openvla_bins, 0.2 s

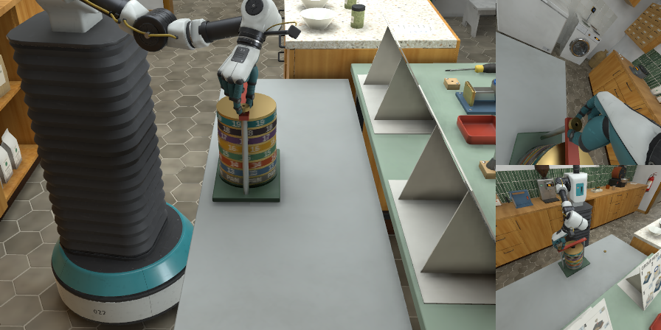R -11 -140 1353, 2 84 54, -52 47 -71, 11, tips 19 30 124, 15 65 125, 7 45 62, -10 43 56, -22 42 51. Base. Camera 878, -2 -84 -54

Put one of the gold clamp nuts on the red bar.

129 128 129 126 93 105 0 128 110 134 125 145 134 128 128 128 128 128 128 128 128 128 128 128 128
